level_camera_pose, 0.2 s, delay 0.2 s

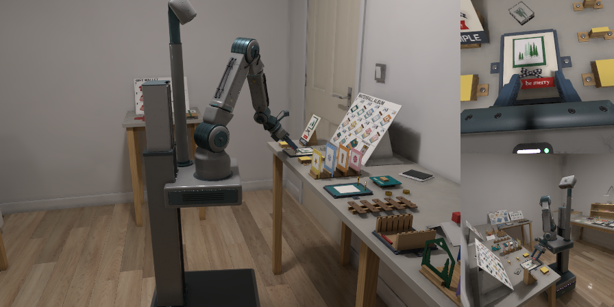R 294 517 1820, 68 72 12, 17 0 -98, 55. Base. Camera 564, -1 29 96, 100 3 0
R573629705568572512517500402055 B500500500

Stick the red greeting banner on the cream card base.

R571633708568573512517501402051
